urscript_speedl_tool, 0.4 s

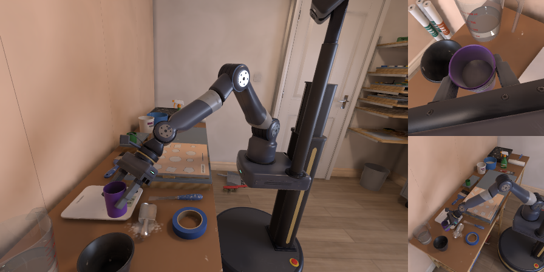R -217 340 412, -47 64 -61, -81 -3 59, 54. Base. Camera 484, 2 34 94, 100 -7 0

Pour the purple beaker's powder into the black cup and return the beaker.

speedl(in_tool([0.081, -0.085, 0.087, -0.13, -0.13, -0.29]), a=5)
rq_move(141)
set_base([0.000, 0.000, 0.000])
